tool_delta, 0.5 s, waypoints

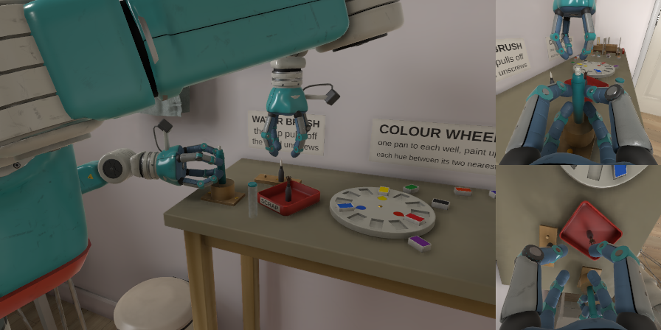R 74 218 685, 0 100 -1, -85 -1 -52, 42, tips 0 -27 123, 27 0 123, 0 28 123, -27 0 123. L -68 253 686, 100 1 -5, -3 -71 -71, 20, tips 0 16 122, 17 0 122, 0 -17 122, -17 0 122. Base. Camera 1187, -1 35 94, 100 3 0

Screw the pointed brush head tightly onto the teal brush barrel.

R447475507501500461500t500500500i500500500m500499500r500500500 L500500500500500500485t501481489i474505484m507521487r520505488 B500500500
